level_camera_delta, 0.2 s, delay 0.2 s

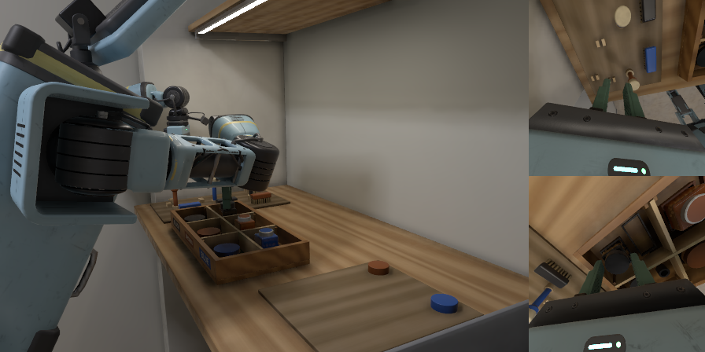R -114 291 1114, 0 100 -1, 1 -1 -100, 48. L -276 204 1299, 0 100 0, -3 0 -100, 24. Base. Camera 358, -1 19 98, 100 4 0

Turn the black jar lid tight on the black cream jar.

R499500499499398501500 L500500500 B500500500
